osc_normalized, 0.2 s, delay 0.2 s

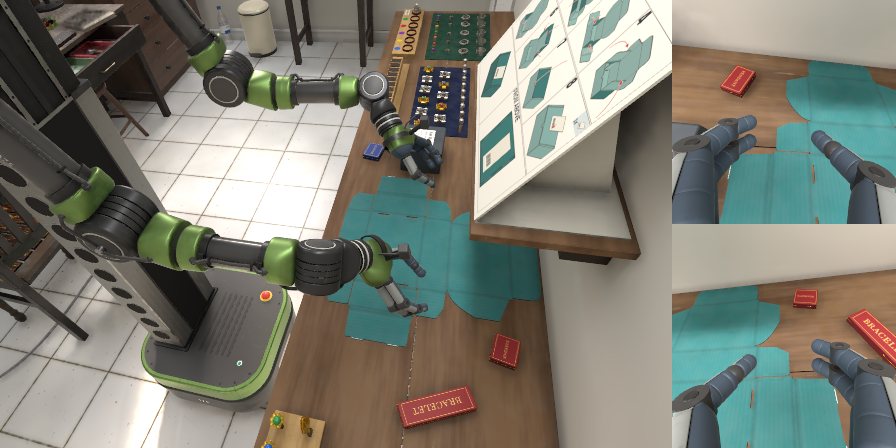R 717 -132 906, 71 5 -70, 4 -100 -4, 60, tips 0 -39 145, 12 38 147, -12 38 147. L 716 203 907, 70 -5 -71, -4 -100 4, 59, tips 0 39 145, 12 -38 147, -12 -38 147. Base. Camera 719 -549 1581, -22 62 -76, 97 23 -9

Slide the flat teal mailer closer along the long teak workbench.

[0.040, 0.004, -0.212, -0.007, 0.096, 0.007, 0.04, 0.000, 0.000, 0.000, 0.000, 0.000, 0.000, 0.000, 0.000, 0.000, 0.039, 0.004, -0.216, -0.001, 0.082, 0.000, 0.04, 0.000, 0.000, 0.000, 0.000, 0.000, 0.000, 0.000, 0.000, 0.000, 0.000, 0.000, 0.000]
